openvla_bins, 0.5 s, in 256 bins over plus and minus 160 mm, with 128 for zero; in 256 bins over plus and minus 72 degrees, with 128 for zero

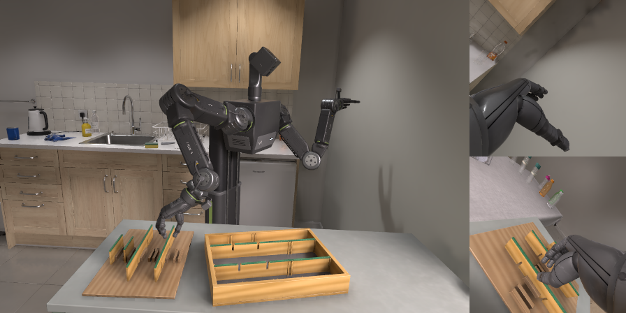R -200 238 943, -13 95 27, -96 -5 -29, 17, tips 12 24 105, 18 54 106, 3 54 106, -11 54 102, -23 56 92. L 639 -297 1656, 99 -3 12, 12 25 -96, 81, tips 13 10 103, 18 -89 104, 3 -90 105, -11 -90 102, -24 -88 86. Base. Camera 578, 3 -97 -24

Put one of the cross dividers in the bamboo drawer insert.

123 137 144 124 138 123 54 128 128 128 128 128 128 128 128 128 128 128 128 128 128 128 128 128 128 128 128 128 255 128 128 128 128 128 128 128 128 128 128 128 128 128 128 128 128 128 128
